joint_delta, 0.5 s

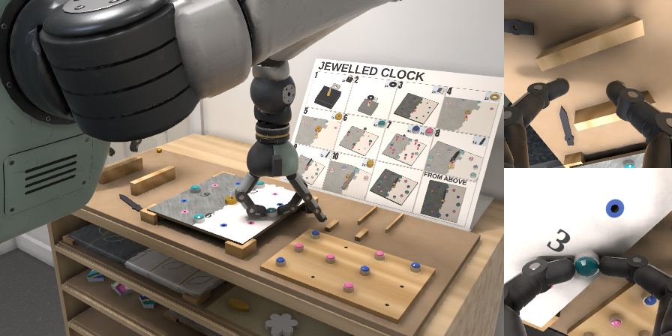R joints 107 21 -122 105 -61 9 -141, 497 -95 37, 0 0 -100, 69 -72 0, 19, tips 0 -20 128, 23 78 145, 0 16 130, -23 89 140. L joints 119 51 -128 111 -70 11 -60, 494 313 91, 0 0 -100, 91 -42 0, 33, tips 0 26 145, 23 -101 131, 0 -25 147, -23 -102 129. Torso joints 707. Base. Camera -210 -577 465, 75 56 -36, 59 -80 -1

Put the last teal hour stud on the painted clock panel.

R513505507506492511501512t500495500i500512494m500507500r500507495 L500500500500500500500499t500500500i500497497m500500500r500499500 B500500500
